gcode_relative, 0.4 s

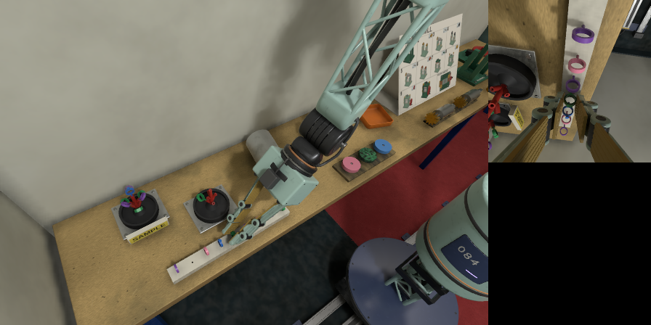R 689 -394 55, 65 0 -76, 0 100 0, 21. Camera 865 -146 718, -38 -50 -78, -84 54 5

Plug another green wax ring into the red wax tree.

G91 G1 X0.0 Y-0.3 Z11.4 A0.0 B0.0 C0.0 S21.5
